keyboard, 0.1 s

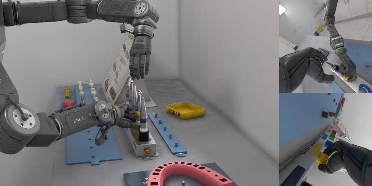R -12 459 1380, 89 41 22, -24 0 97, 27, tips 13 20 104, 20 60 105, 6 58 106, -8 34 55, -18 32 50. L -16 290 1379, 0 100 0, 22 0 98, 47, tips 13 -9 104, 18 -69 106, 3 -69 105, -11 -69 102, -23 -71 91. Base. Camera 514, -1 25 97, 100 3 0

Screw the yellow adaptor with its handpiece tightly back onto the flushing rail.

R> x19 thumb 2 15 -9 index -1 -9 -3 middle 0 -8 -4 ring 0 0 -2 little 1 -1 0
